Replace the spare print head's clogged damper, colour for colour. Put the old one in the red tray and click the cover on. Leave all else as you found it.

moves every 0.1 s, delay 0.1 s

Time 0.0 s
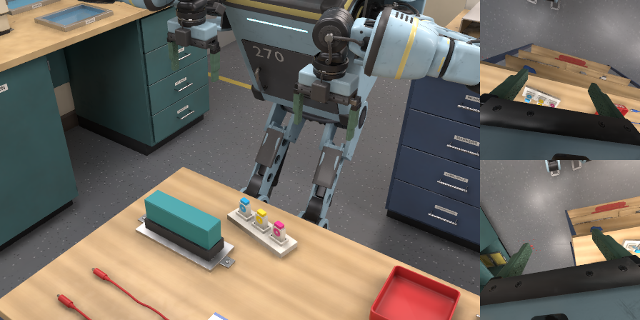C534 R474629535500600501583500445110e411585577 L546635481500600499583500445110e620593463

hold
B500500495
B500500484
B500500468
B500500452
B500500440
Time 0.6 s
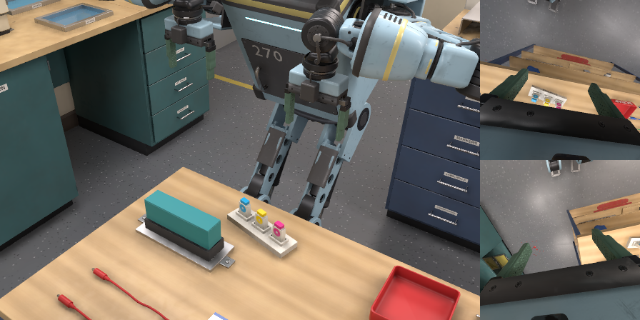C534 R471629540500600501580500440110e410585583 L539635481499600499580500440110e614593460

B500500433
B500500430
B500500430
B500500435
B500500445
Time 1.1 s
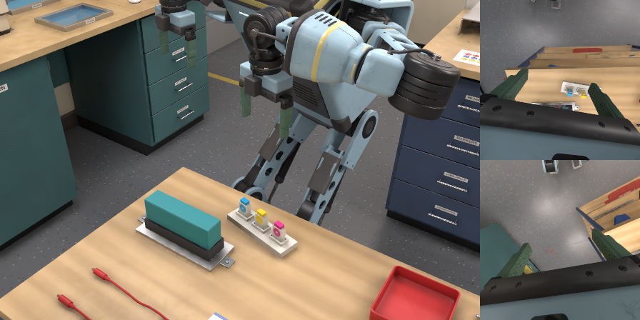C534 R461629560500600500562500422110e413585617 L512635487499600500562500422110e580593447

B500500457
B500500472
hold
hold
hold
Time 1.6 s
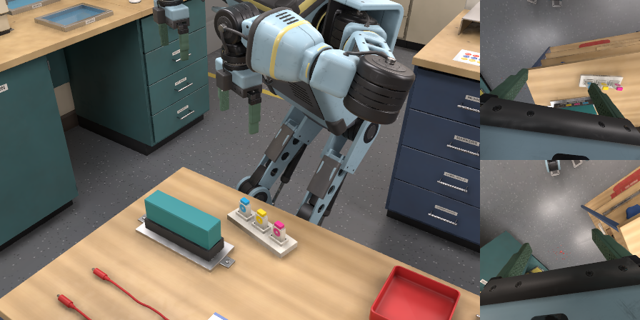C534 R458629570501600500553500415110e418585635 L501635492499600500553500415110e560593444

hold
hold
L496503492500505500460
L491505483500511500460
L488508476500515500460
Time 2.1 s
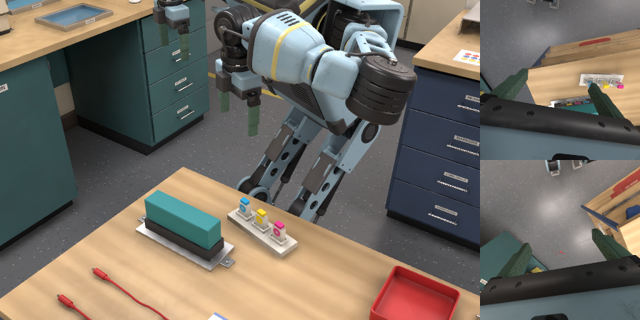C534 R458629570500600500553500415110e418585634 L500636489499600500549500413103e561593444

L486509473500517500472
L485509471500519500500
L485509471500519500500
L485509471500519500500
L484510471500519500500
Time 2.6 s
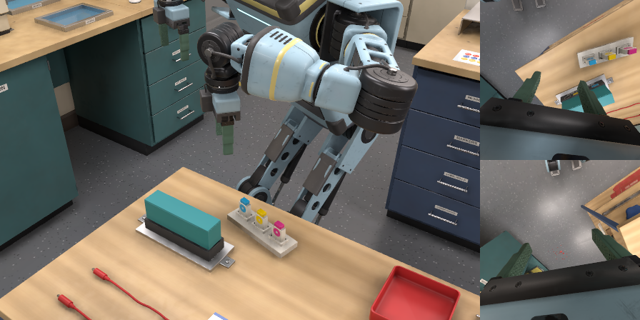C534 R458629570500600500553500415110e418585635 L492640475500600500518500402068e562598444

L484509472499519500500
L485509472499519500500e496501500
L485509471500519501500e496501500
L484509471500519501500e492501501
L485509471500519500500
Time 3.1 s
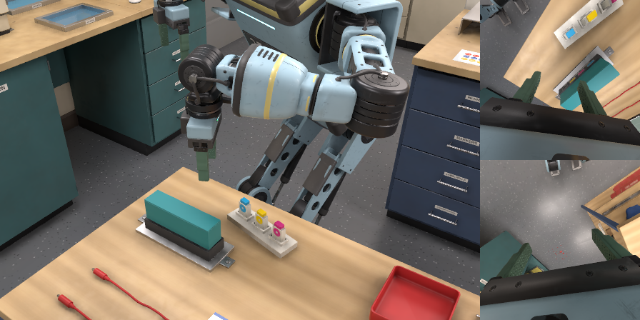C534 R458629570501600500553500415110e418585634 L484645459500600500483500401068e560599444

L484508471499519500500
L485511471500519500500
L485509473500519501500
L488507477499516501500
L491506483499512500500
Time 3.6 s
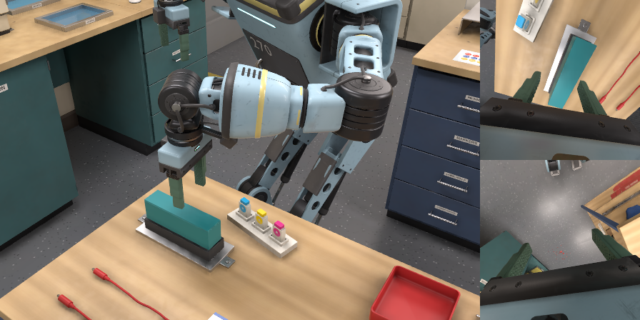C534 R458629570500600500553500415110e418585635 L476650444500600501450500413068e554601445

L495503490500506500500
L498501497500502500500
hold
hold
L498506502500501500500
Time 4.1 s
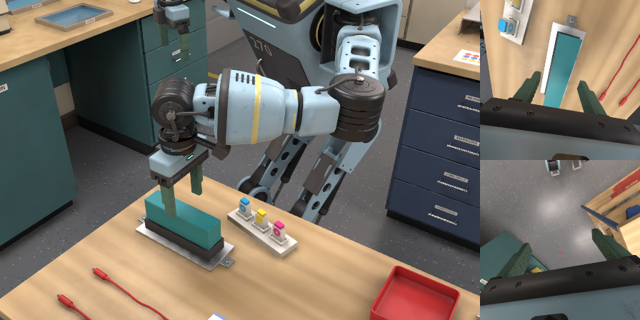C534 R458629570500600500553500415110e418585635 L474651441500600500443500418068e551602445

L496514503500502500500
L495523504500502500500
L497527503500502500500
L499524502
L500517501
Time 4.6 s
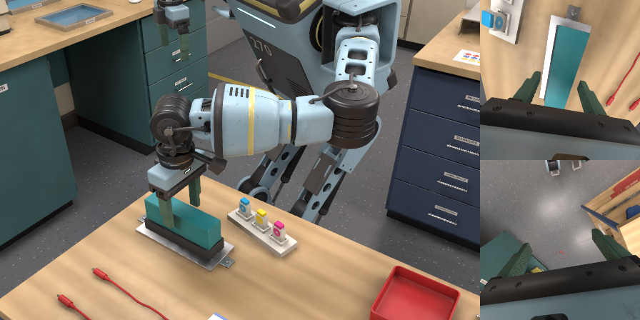C534 R458629570501600500553500415110e418585635 L472661442500600500441500419068e550606445

L499508501
hold
L500500500
L500500500500500500460
L500500500500500500460
L500500500500500500460
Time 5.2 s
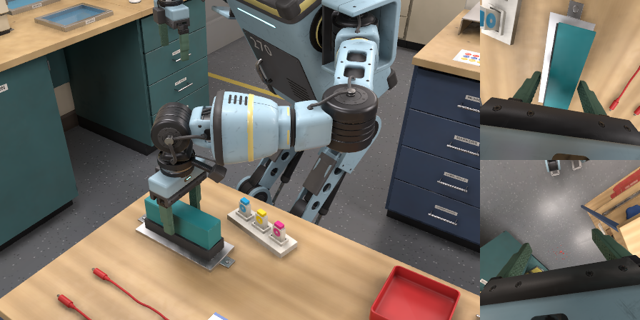C534 R458629570500600500553500415110e418585635 L472664442500600500441500419067e549608446

L500500500500500500460
L501500500500500500460
hold
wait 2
L500493500e500493499
L500486500
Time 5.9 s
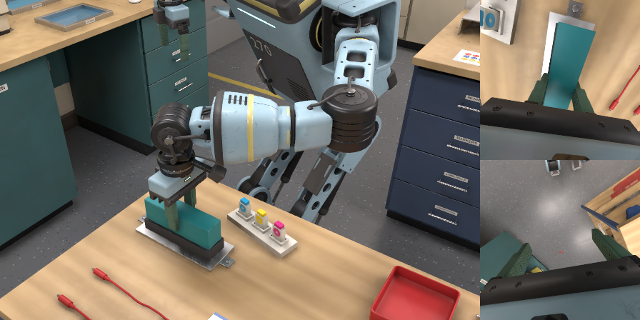C534 R458629570501600500553500415110e418585635 L472664442500600500441500419040e549608446

L500476500
L499474500
L497471498
L493468494
L485475485
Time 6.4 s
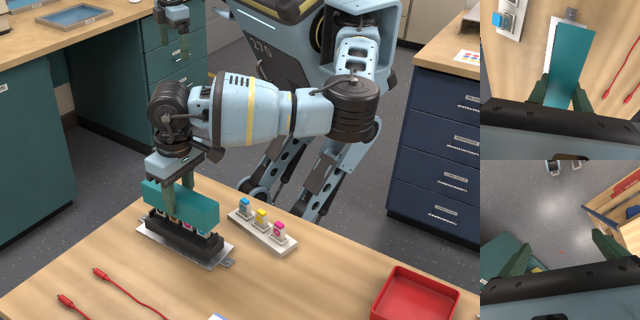C534 R458629570500600500553500415110e418585634 L471651441500600500441500419040e549603445

L476487476
L470498471
L469504469
L474516474e464501516
L481529481
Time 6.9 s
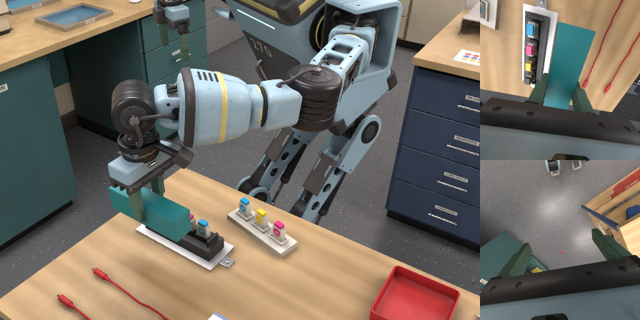C534 R458629570500600500553500415110e418585634 L458647428500600501441501419040e533600451

L489540488
L496547495
L500543498
L500532500
L500520500
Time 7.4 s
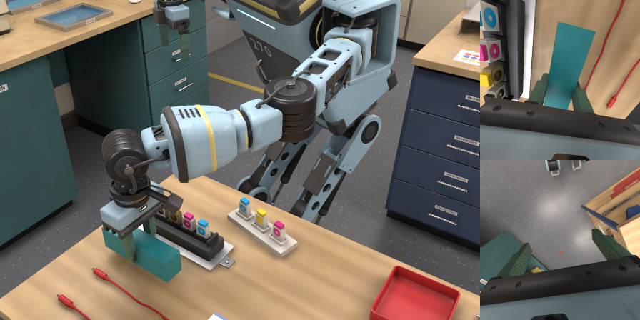C534 R458629570500600500553500415110e418585634 L454668424500600500441500419040e525608455

L500512501
L500505500
L500502500499500500521
hold
hold
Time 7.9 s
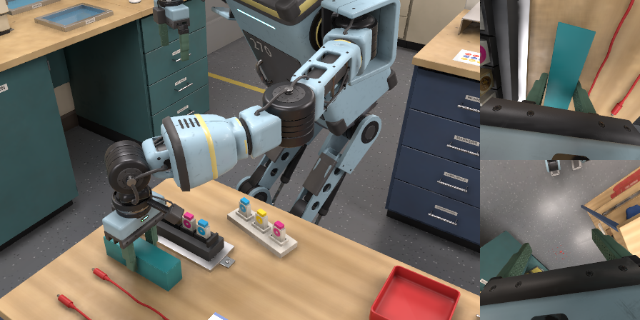C534 R458629570500600500553500415110e418585634 L454673424500600500441500419051e524612456

hold
hold
hold
L500492500
L500482500
L500470500
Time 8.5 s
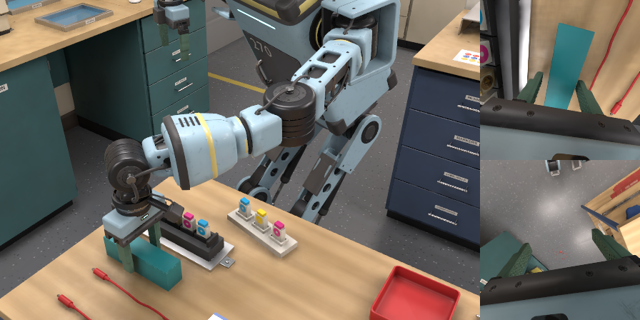C534 R458629570501600500553500415110e418585634 L454671424500600499441500419061e525611455

L501462502501500500472e503479497
L506461508
L512466516
L519479527
L524490534
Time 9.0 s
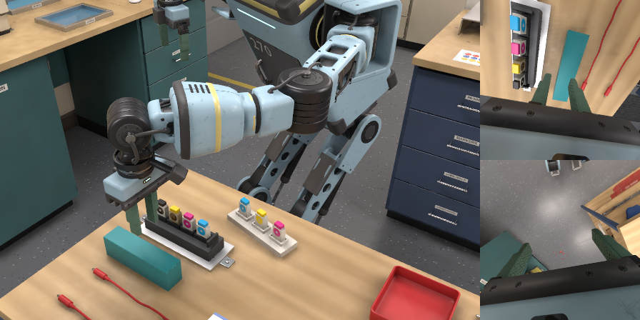C534 R458629570501600500553500415110e418585635 L457653429500600500441500419033e530602452

L526501535
L523508532
L515518522e517505495
L508527512
L503526505
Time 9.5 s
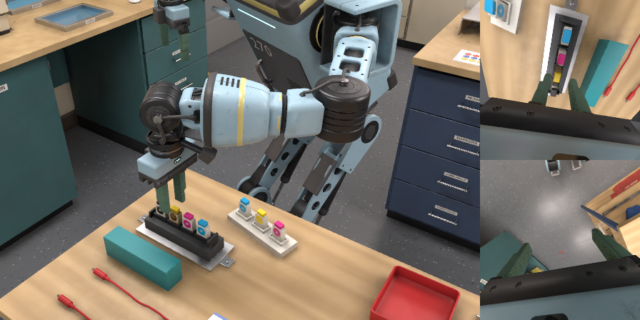C534 R458629570500600500553500415110e418585635 L468656444500600499441499419033e545604446

L501520501
L499510500
L500504500
hold
L500499500500500500467
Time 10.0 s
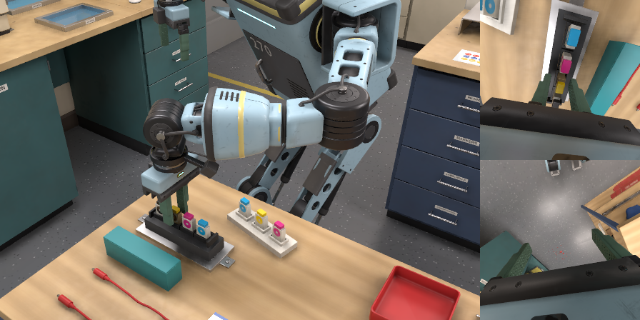C534 R458629570501600500553500415110e418585635 L469663445500600500441500419033e546607446

hold
L500500500
hold
hold
hold
L500492500
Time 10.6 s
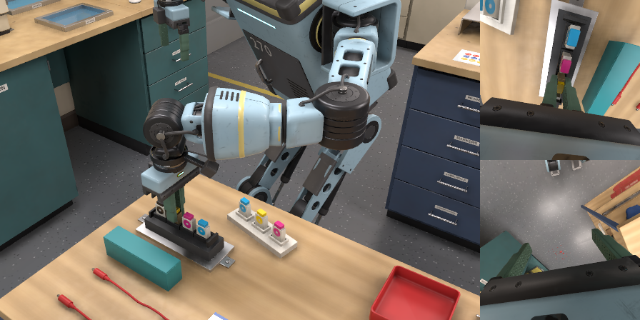C534 R458629570500600500553500415110e418585635 L469663445500600500441500419011e546607446

L500482500
L500469500
L502463499
L509465496
L520474492e519487496
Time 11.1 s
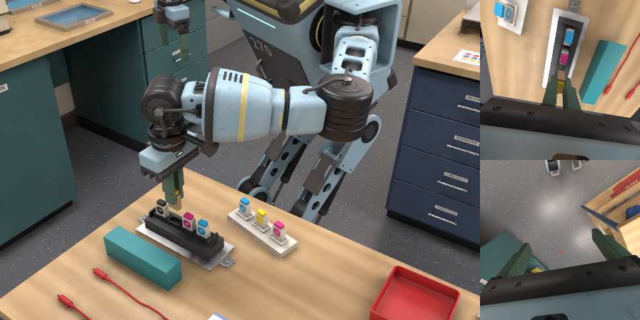C534 R458629570501600500553500415110e418585635 L469650444500600500441500419011e546603446

L535487485
L546496480
L551502479
L551502479
L551501479
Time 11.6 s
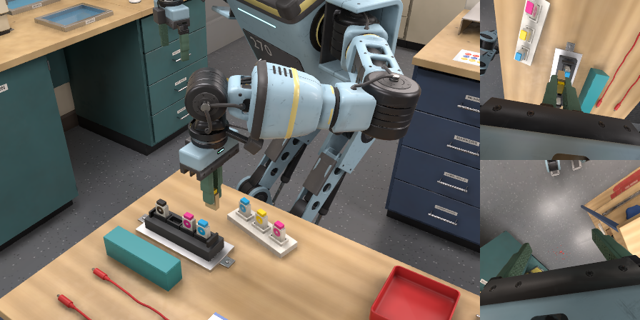C534 R458629570501600500553500415110e418585635 L491645436500600500441500419011e565600444

L551501478
L551502478
L551502478
L551501479
L551501479
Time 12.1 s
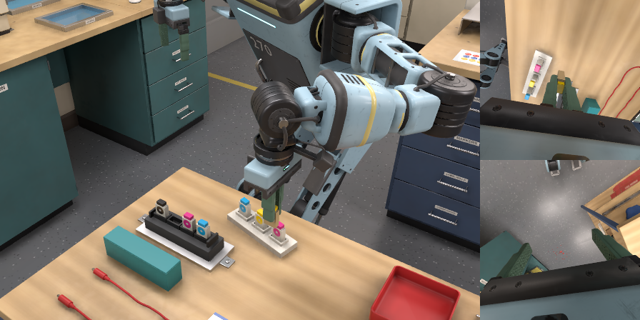C534 R458629570501600500553500415110e418585635 L518646424500600500441500419011e589601447

L552501478
L552501478
L551501479
L551501479e527502514
L551501478e524503514
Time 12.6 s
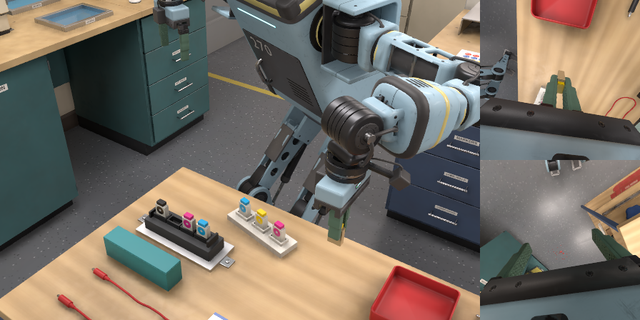C534 R458629570501600500553500415110e418585635 L546647413500600500441500419011e608600455

L551501478e522502514
L551501478e519501513
L550505479e516503512
L543515482e512502510
L534523486
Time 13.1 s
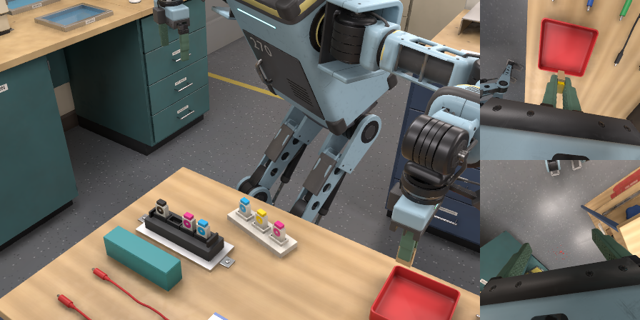C534 R458629570501600500553500415110e418585635 L573649401500600500441500419011e619602462

L520524492
L508519497
L502511499
hold
hold
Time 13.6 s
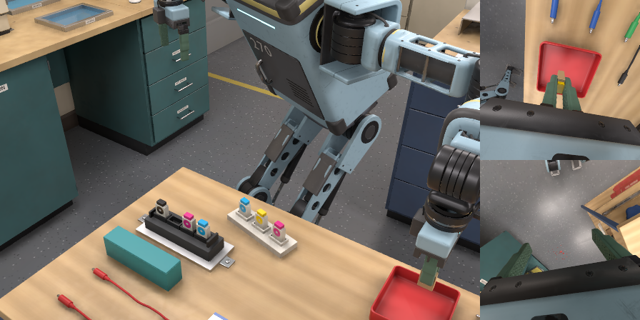C534 R458629570500600500553500415110e418585635 L580658398500600500441500419011e621602464

hold
L496505498
L494511496
L496519497
L498523499
L500522500
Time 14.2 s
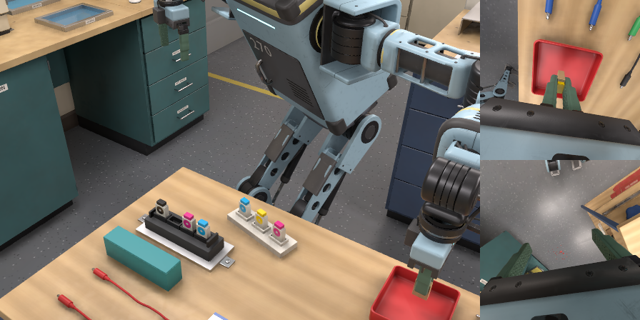C534 R458629570501600500553500415110e418585635 L579664397500600500441500419011e620602462

L500517500
L500511500
L500507500
L500503500
L500501500500500500522
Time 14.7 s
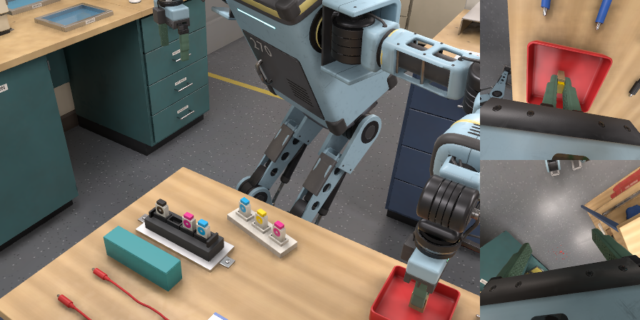C534 R458629570500600500553500415110e418585634 L579671397500600500441500419011e619602462

hold
hold
hold
hold
hold
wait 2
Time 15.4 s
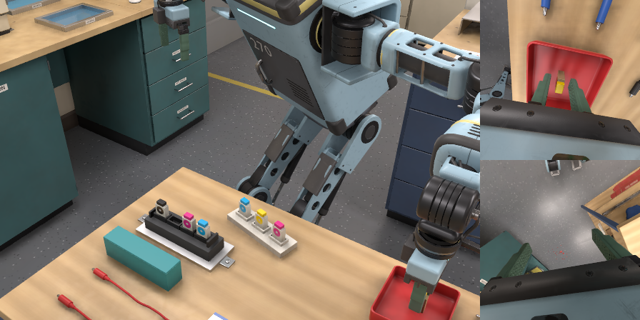C534 R458629570500600500553500415110e418585634 L579671397500600500441500419033e619602462

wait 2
L500490500
L499480500
L498469502
L494463505
L483471514500501500500e503501502
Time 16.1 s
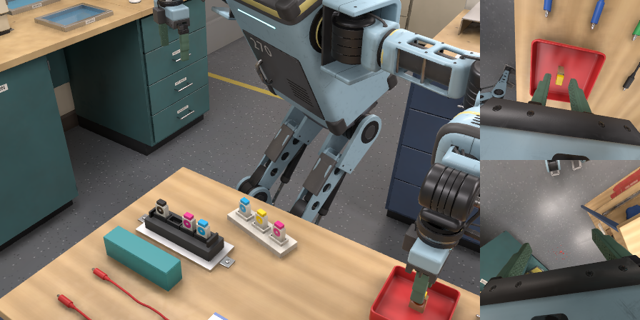C534 R458629570500600500553500415110e418585635 L578664397500600500441500419033e620602462

L470484523500503500500e501503501
L462494529500503500500
L458499533501503500500
L457501535501503500500
L457501534500504500500
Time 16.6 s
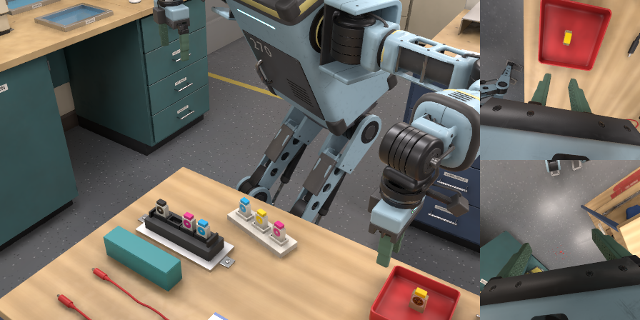C534 R458629570500600500553500415110e418585634 L563655410500600500438500422033e620602462

L457501534500504500500
L457501534501503500500
L457501534501503501500
L457501534501503501500
L457501534500504500500
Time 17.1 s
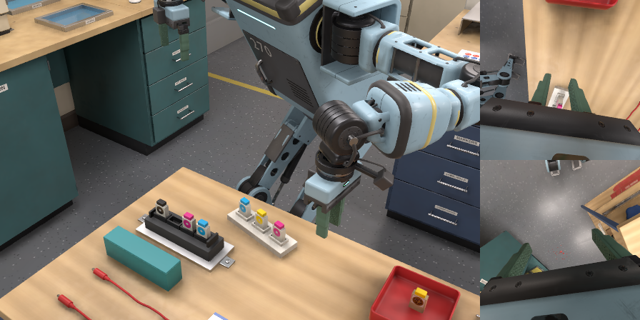C534 R458629570500600500553500415110e418585634 L540655428500600500433500426033e612602456

L458501533500504500500
L460501532500503500500
L463501529501503500500e467499486
L472500522e475498491
L481499514500501501500e483496494
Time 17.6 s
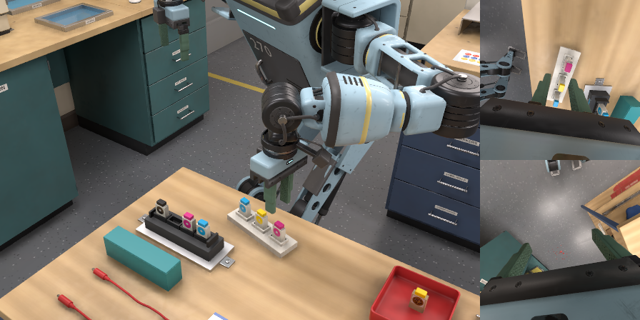C534 R458629570500600500553500415110e418585634 L518656445501600500428500430033e595603448

L492501507e492499498
hold
L500500500
hold
L500501500500501500500
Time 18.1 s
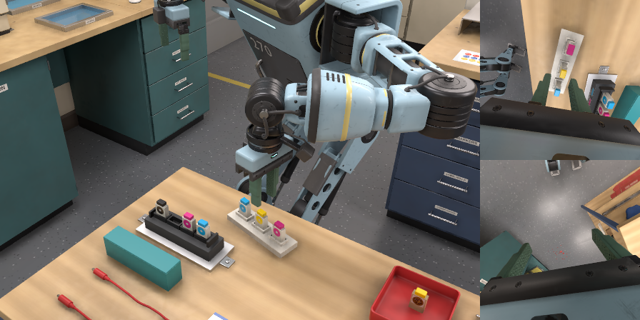C534 R458629570500600500553500415110e418585634 L513656449500600500428500431033e590602447

L499507498500502500500
L499514496500503500500
L499522496
L499526498500502500500
L499522499
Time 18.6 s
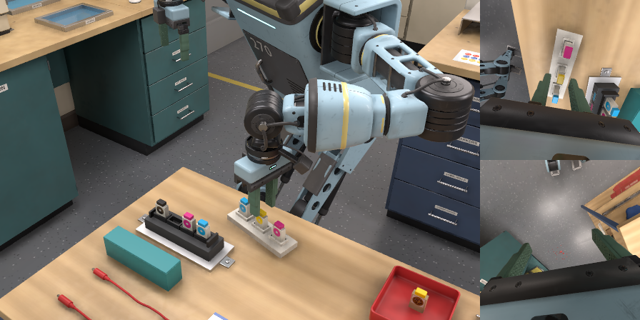C534 R458629570500600500553500415110e418585635 L512663448500600500426500433033e590603447

L500515499
L500508500
hold
hold
L501500500500500500467
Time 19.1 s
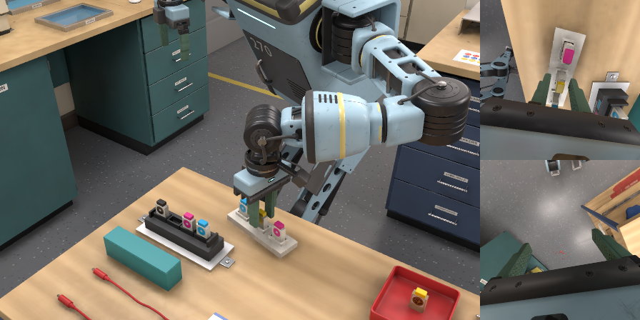C534 R458629570500600500553500415110e418585635 L512668448500600500425500434033e589605447

hold
L500500500
hold
hold
hold
L500491500
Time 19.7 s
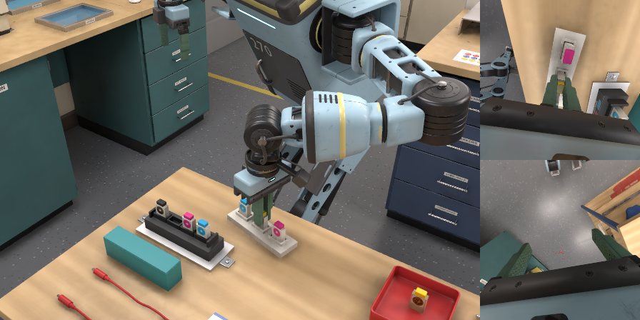C534 R458629570500600500553500415110e418585635 L512668448500600500425500434011e589605447

L499481500
L498468500
L496460500
L486460499500498500500
L472468498500496500500e470489493
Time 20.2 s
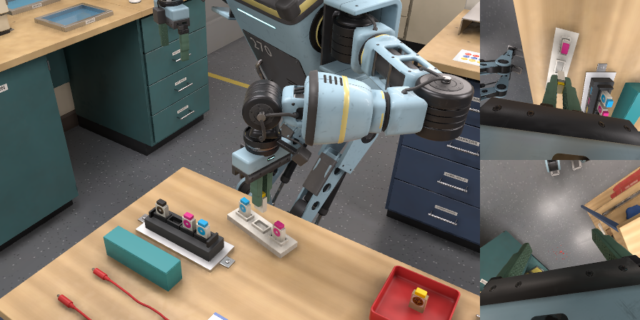C534 R458629570500600500553500415110e418585635 L511654447499600500425499434011e589603447

L458482497500494499500e456491493
L449493496500493499500e449497494
L445500497500492500500e445498498
L446502497499492500500e448500501
L447500497499492501500e449497505
